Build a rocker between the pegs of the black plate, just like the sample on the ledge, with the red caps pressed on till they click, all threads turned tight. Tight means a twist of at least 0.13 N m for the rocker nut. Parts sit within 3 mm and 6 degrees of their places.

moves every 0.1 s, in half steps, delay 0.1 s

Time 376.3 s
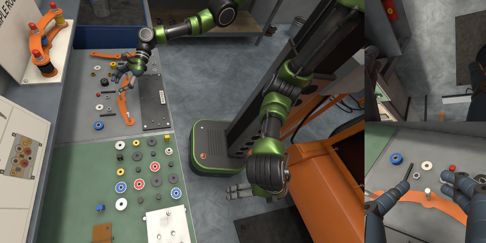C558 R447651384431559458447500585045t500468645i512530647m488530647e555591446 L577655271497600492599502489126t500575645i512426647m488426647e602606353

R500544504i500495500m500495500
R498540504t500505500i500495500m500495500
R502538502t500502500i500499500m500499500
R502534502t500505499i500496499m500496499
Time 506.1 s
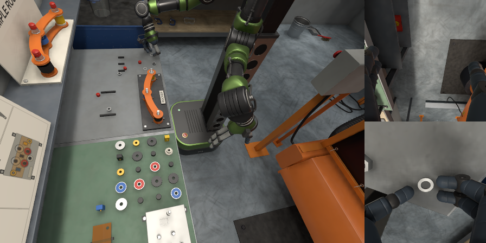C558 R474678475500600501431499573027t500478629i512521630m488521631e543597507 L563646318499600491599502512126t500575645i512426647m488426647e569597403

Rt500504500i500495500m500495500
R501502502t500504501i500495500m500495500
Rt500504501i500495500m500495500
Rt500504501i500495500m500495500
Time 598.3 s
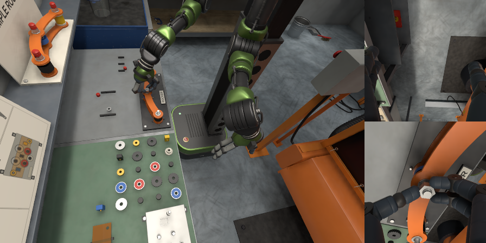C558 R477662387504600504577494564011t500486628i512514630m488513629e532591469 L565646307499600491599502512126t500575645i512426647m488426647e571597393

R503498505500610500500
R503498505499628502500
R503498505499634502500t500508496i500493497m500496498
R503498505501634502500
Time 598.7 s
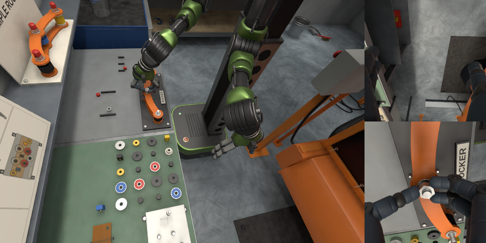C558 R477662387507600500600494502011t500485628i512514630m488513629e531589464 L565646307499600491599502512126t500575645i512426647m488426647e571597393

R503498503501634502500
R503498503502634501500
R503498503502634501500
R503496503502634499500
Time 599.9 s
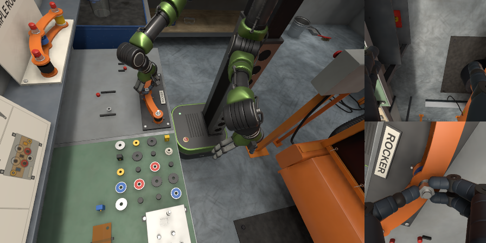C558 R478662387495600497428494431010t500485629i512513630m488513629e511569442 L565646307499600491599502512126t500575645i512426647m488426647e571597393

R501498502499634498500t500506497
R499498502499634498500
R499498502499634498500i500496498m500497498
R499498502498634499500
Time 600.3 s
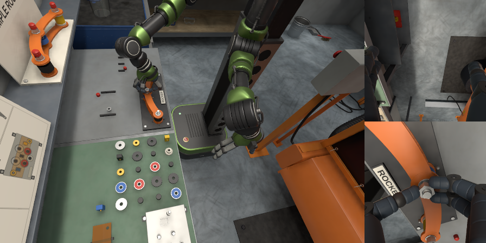C558 R477662386494600502402494517010t500485629i512513630m488513630e513577452 L565646307499600491599502512126t500575645i512426647m488426647e571597393

R499498502498636499500
R499498502498636499500
R499498504498634501500
R501498504498634501500
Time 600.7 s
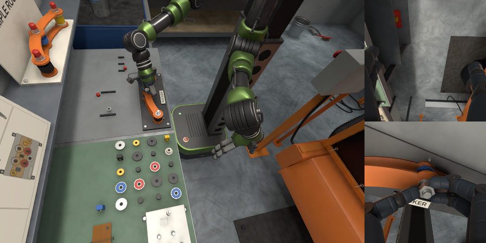C558 R477662386498600506447494584010t500485629i512513630m488513630e521586463 L565646307499600491599502512126t500575645i512426647m488426647e571597393

R501498504498630501500
R501498504498624501500
R501498502498602501500t500503498i500497499m500499499
Rt500501500i500499500m500499500
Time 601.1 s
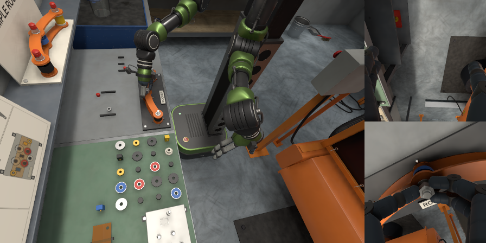C558 R477662386502600506523493597011t500485629i512513630m488513630e528591470 L565647307499600491599502512126t500575645i512426647m488426647e571597393

R501498502498502501500t500499500i500501500m500501500
R503498503499446502500t500498500i500502500m500503500
R503500503500406500500t500497500i500504500m500504500
R501498502500382500500t500497500m500504500
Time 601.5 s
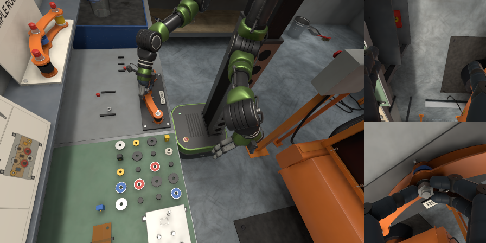C558 R477662387501600506518494598015t500483629i512515631m488515630e529591471 L565646308499600491599502512126t500575645i512426647m488426647e571597393

R502498501498372499500
R502498501498368499500t500498499
R502498501498366499500
R502496501499366498500i500502500m500501500
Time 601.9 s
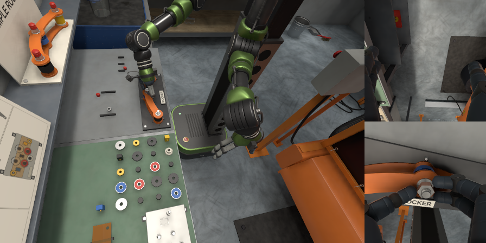C558 R477662387496600505443494582021t500480629i512518631m488518630e523588466 L565646307499600491599502512126t500575645i512426647m488426647e571597393

R501496502501368498500t500500501
R501496504501368498500
R503498505501368498500
R503498505501366498500
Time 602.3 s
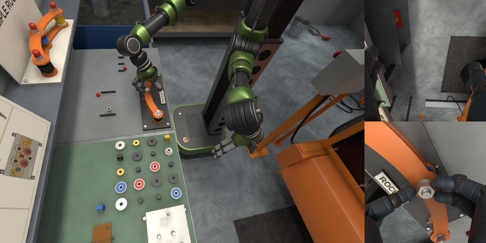C558 R477662387494600500401494512023t500479629i512519631m488519630e515580455 L565647307499600491599502512126t500575645i512426647m488426647e571597393

R503496505502366501500
R503496505502368501500
R503496505502368501500m500501501
R501498504502368501500
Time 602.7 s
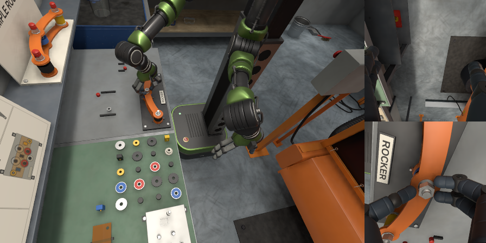C558 R477662387496600496424494435023t500480630i512520631m488519630e511571444 L565646307499600491599502512126t500575645i512426647m488426647e571597393

R501498504502366501500
R499498504501366502500
R499498504499368502500
R501498502499368502500
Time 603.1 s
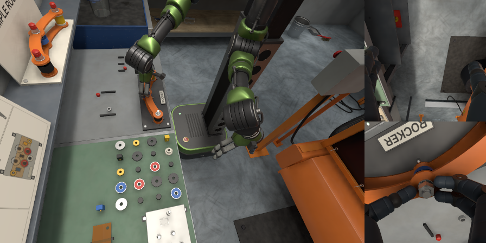C558 R477662387501600494498494400023t500480630i512520631m488519631e515570441 L565647307499600491599502512126t500575645i512426647m488426647e571597393

R501498502499368502500
R501498502499366504500
R499498502499366504500
R499498502499366502500
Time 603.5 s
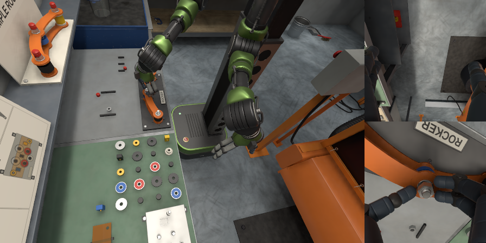C558 R477662387505600496572494431023t500480630i512520631m488519631e524580450 L565646307499600491599502512126t500575645i512426647m488426647e571597393

R499498502499368502500
R499500502498368501500
R500500500498368501500t500501500i500499500m500499500
R500498500496372501500t500503499i500497499m500497499
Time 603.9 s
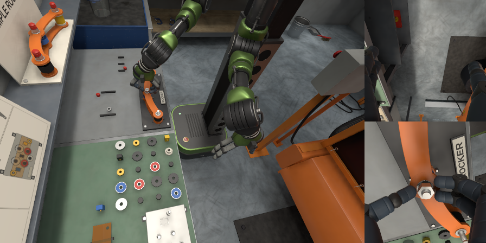C558 R477662387507600502600493507023t500480630i512520631m488519631e530588461 L565646307499600491599502512126t500575645i512426647m488426647e571597393

R501498498496382501500t500504500i500495500m500495500
R500498500495422503500t500505500i500495500m500495500
R500498500496468501500t500502500i500495500m500495500
R501498502498496501500t500502498i500499499m500499499
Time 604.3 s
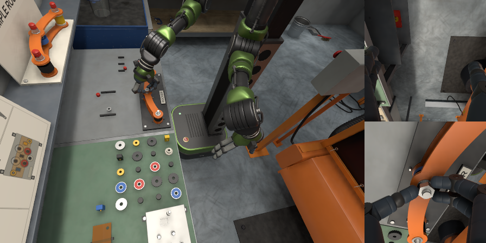C558 R477662387504600504576494565014t500484630i512515631m488515631e531591469 L565646307499600491599502512126t500575645i512426647m488426647e571597393

Rt500506495i500497497m500496497
Rt500508495i500496497m500495496
Rt500506497i500497498
Rt500506497
R504496501500506500500i500497498m500494497
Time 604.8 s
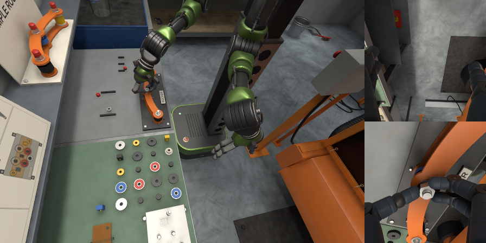C558 R477662387504600503576495564011t500485628i512512629m488515630e532591470 L565647307499600491599502512126t500575645i512426647m488426647e571597393

R503498503501540498500t500508496i500495498m500493497
R503498503501582498500t500509495i500494497m500492496
R503498503500614500500t500510495m500491496
R503498503499628502500i500496498
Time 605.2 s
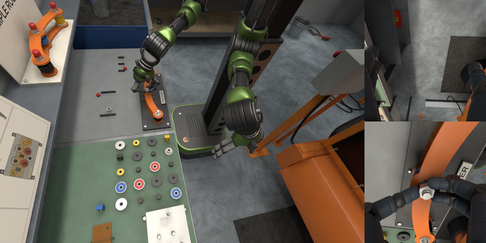C558 R477662387505600503585494553010t500485628i512511629m488514630e531591468 L565646307499600491599502512126t500575645i512426647m488426647e571597393

R503496503501634502500
R501496502501634502500t500509496
R501496502501634502500
R503496503502634501500t500508496m500492496
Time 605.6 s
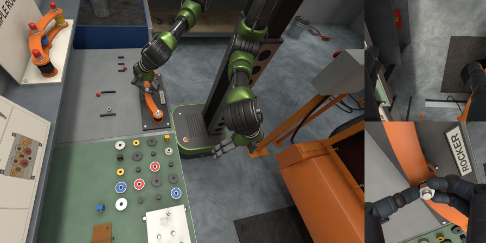C558 R477662387506600497594493468010t500486628i512511629m488514630e528586458 L565646307499600491599502512126t500575645i512426647m488426647e571597393

R503496503502634501500m500493497
R501496502504634499500t500507497i500497499
R502498501502634499500
R502496501502634499500
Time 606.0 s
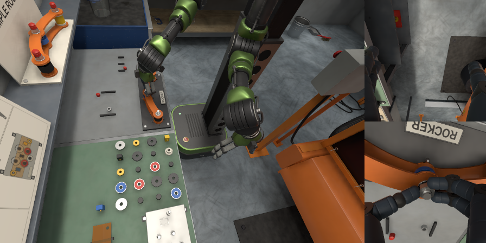C558 R477663387502600494540493408010t500486628i512511629m488514630e521577447 L565646307499600491599502512126t500575645i512426647m488426647e571597393

R501496502502634501500t500507497
R501496502502634499500
R501498502501634498500
R501498502501636498500t500506497i500498499m500494497
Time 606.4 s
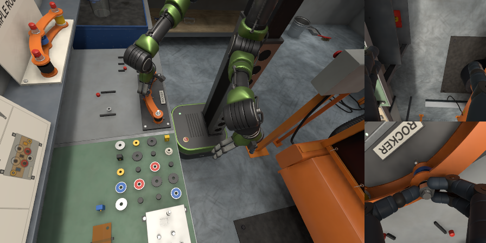C558 R477663387497600495459494409010t500485628i512511629m488514630e513569440 L565646307499600491599502512126t500575645i512426647m488426647e571597393

R501498502501636498500
R501498502499634498500
R501498502499634498500
R501498502498634499500
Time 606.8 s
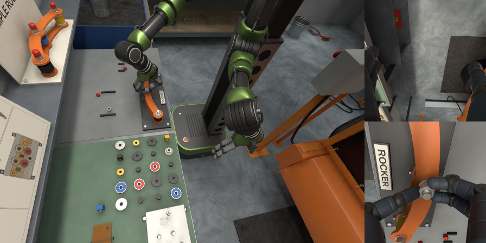C558 R477663387494600499405494470010t500485628i512511629m488514630e511573447 L565646307499600491599502512126t500575645i512426647m488426647e571597393

R501498502498634499500
R501498502498634499500
R499498502498634499500
R499498502498634499500
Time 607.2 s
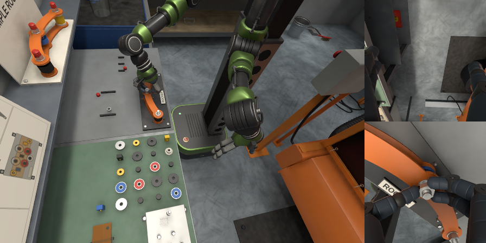C558 R477663386495600504414493550010t500485628i512511629m488514630e517583459 L565646307499600491599502512126t500575645i512426647m488426647e571597393

R501498502498634499500
R501498502498634501500
R501498502498630501500
R501498502498624501500
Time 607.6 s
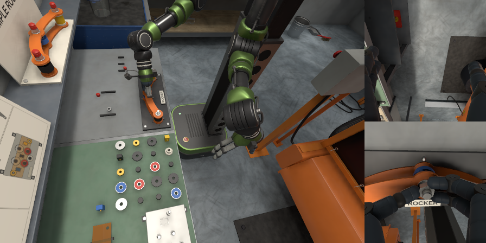C558 R477663386500600507479493598010t500485628i512511629m488514630e525589468 L565646307499600491599502512126t500575645i512426647m488426647e571597393

R501498502498594501500t500503499i500499499m500497499
R501498502497548503500t500501500i500499500m500499500
R501498502499490502500t500498500i500501500m500501500
R503498503499436502500t500497500i500503500m500503500
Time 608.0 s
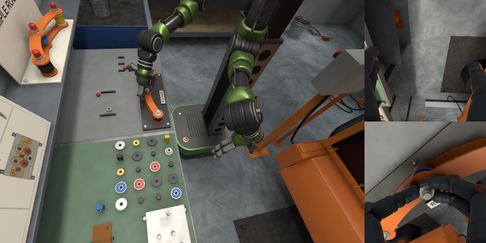C558 R477663386503600505537494593011t500485629i512512630m488515631e530591471 L565646307499600491599502512126t500575645i512426647m488426647e571597393

R504500501500402500500t500496499i500504499m500504499
R504500501498386499500i500504500
R502498501498382499500i500502500m500502500
R502498501498380499500
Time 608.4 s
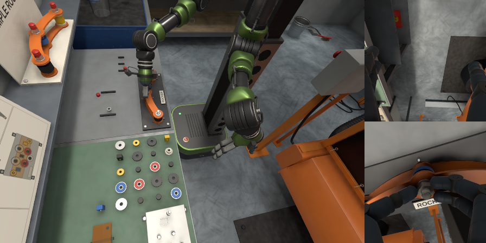C558 R477663387500600506498494600018t500481628i512515629m488518630e526590469 L565646307499600491599502512126t500575645i512426647m488426647e571597393

R502498501498380499500
R501498502501380498500t500500501i500502500
R501498502501380498500
R501498502501382498500
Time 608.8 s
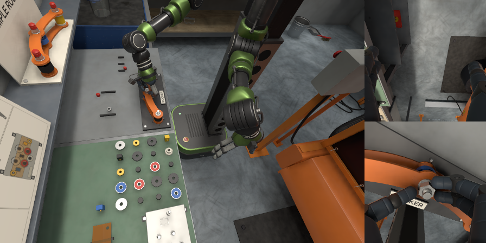C558 R477663387495600504424494564020t500480628i512516629m488519630e519585461 L565646307499600491599502512126t500575645i512426647m488426647e571597393

R503498503501382498500
R503498505500382500500t500499501
R503498505500380500500t500500501i500500501m500499500
R503498505500380500500t500502499i500498500m500497499
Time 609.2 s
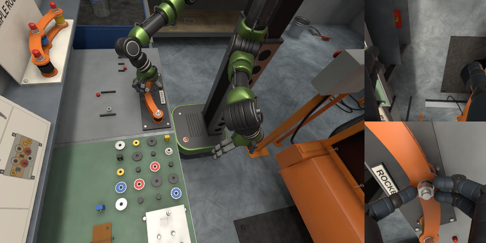C558 R477663387494600500400494495020t500481628i512518630m488519630e512576451 L565647307499600491599502512126t500575645i512426647m488426647e571597393

R503498503502406499500t500507496i500495498m500494497
R503496503502452499500t500513492i500490495m500489495
R501496502500490500500t500516490i500487494m500487494
hold
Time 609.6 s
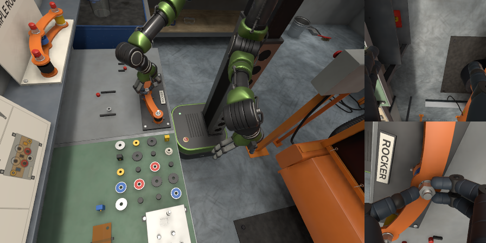C558 R478663387496600497420495441012t500485626i512515629m488514628e510569443 L565647307499600491599502512126t500575645i512426647m488426647e571597393

Rt500511494i500490496m500490496
Rt500508496i500492497m500493497
Rt500508497m500493497
Rt500508497i500493497m500494497
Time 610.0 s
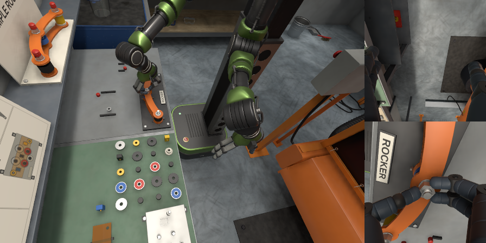C558 R477663387495600497419494442011t500486626i512514629m488513629e511570443 L565646308499600491599502512126t500575645i512426647m488426647e571597393

R502498501500524500500t500507497
R502498501500568500500
R502498499500606500500t500508496
R502498501500624500500t500509495i500492496m500493496
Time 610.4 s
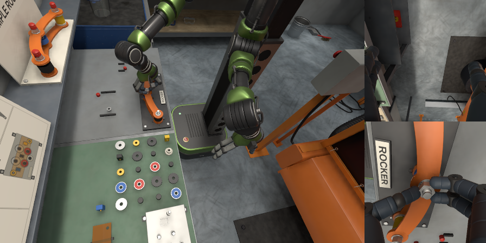C558 R477663387494600498411494455011t500486627i512514629m488513629e511571445 L565646307499600491599502512126t500575645i512426647m488426647e571597393

R500498500498630499500t500510494
R500498500498632499500t500509495
R500498500498632499500
R500498500498630499500
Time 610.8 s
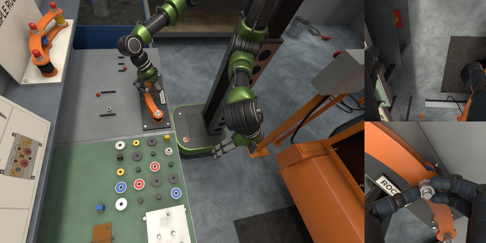C558 R477663387494600504409493542011t500486627i512514629m488513629e515580456 L565646307499600491599502512126t500575645i512426647m488426647e571597393

R499498502498630499500
R499498502498630499500
R499498502498628501500
R501498502498626501500
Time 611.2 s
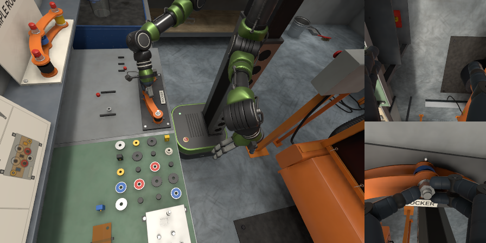C558 R477663386499600507469493595011t500486627i512514630m488513629e523588466 L565647307499600491599502512126t500575645i512426647m488426647e571597393

R501498502498602501500t500505498i500496498m500496498
R501498502498556501500t500501500i500499500m500499500
R501498502499516502500t500499500i500501500m500501500
Rt500497500i500502500m500503500
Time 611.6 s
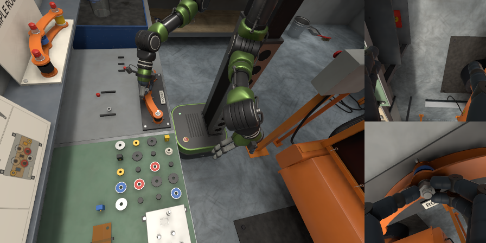C558 R477663386502600505521494598012t500486627i512515630m488513630e529591470 L565646307499600491599502512126t500575645i512426647m488426647e571597393

Ri500503499
Rm500503500
hold
Rt500498500i500501500m500502500
Rt500498501i500501501m500502501
R501500502500496500500t500498502i500501501
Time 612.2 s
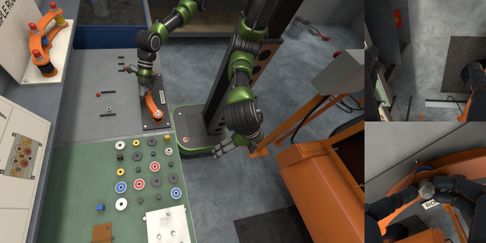C558 R477663386501600506521494598019t500482628i512518629m488518630e529591470 L565646307499600491599502512126t500575645i512426647m488426647e571597393

R503500503500464500500
R503500505500428500500t500498501
R503500503498400499500t500498501m500501500
R503500503498390499500
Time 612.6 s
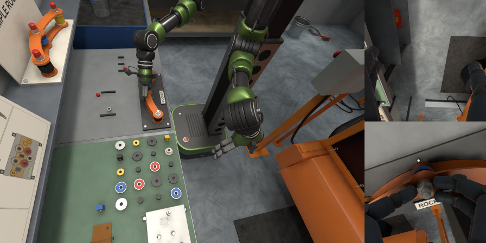C558 R477663387499600506493494600021t500481629i512519630m488519630e528590470 L565646307499600491599502512126t500575645i512426647m488426647e571597393

R504500501499388498500
R504500501501390498500t500500501i500499500m500498500
R503500503501390498500t500501500
R503500503501394498500t500504499i500496499m500496499
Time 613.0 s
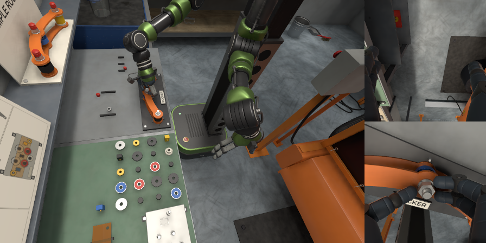C558 R477663386496600504431494572021t500481629i512519630m488519630e521586464 L565646307499600491599502512126t500575645i512426647m488426647e571597393

R503500503501428498500t500509496i500493497m500493497
R503498503500472500500t500513493i500489495m500489495
R503498503500502500500t500511493i500489495m500490495
R503496503500514500500t500511494i500488495m500489495
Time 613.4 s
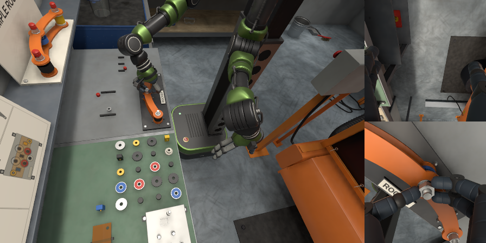C558 R477663387495600503409495540012t500486627i512516630m488515629e516582457 L565647307499600491599502512126t500575645i512426647m488426647e571597393

R501496502500542500500t500511494i500487495
R501498502500574500500i500487494m500492496
R501498502500596500500t500512493i500486494
R501498502500604500500
